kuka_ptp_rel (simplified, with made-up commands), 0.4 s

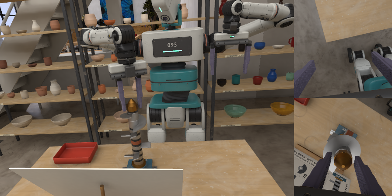R joints 108 27 -101 77 106 -92 23, 535 -151 301, 0 0 -100, -44 90 0, 52. L joints 138 64 -108 130 -58 97 -115, 300 249 358, 0 0 -100, 0 -100 0, 128. Torso joints 395. Base. Camera 1204 22 587, -92 -16 -35, -14 99 -8

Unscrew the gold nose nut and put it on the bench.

R: PTP_REL {A1 2.15, A2 -0.55, A3 -3.34, A4 -0.26, A5 2.56, A6 1.55, A7 50.03}
L: PTP_REL {A1 0.06, A2 -0.09, A3 0.06, A4 -0.12, A5 0.11, A6 0.08, A7 -0.01}
SET_torso({t1 -0.8})
